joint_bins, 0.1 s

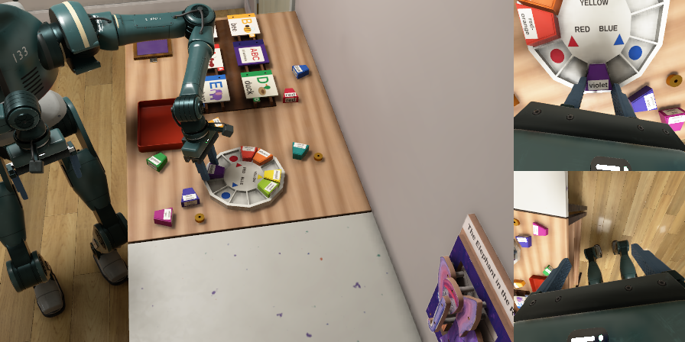R joints 104 14 -85 93 -76 98 -100, 417 2 227, 0 0 -100, 0 -100 0, 110. L joints 67 79 -80 116 -111 79 -105, 400 394 34, 15 13 -98, 59 -81 -2, 46. Torso joints 320. Base. Camera 1372 -56 1173, -58 36 -73, 53 85 0

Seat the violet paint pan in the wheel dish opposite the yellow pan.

128 128 128 128 128 128 128 255 128 128 128 128 128 128 128 135 128 128 128 128
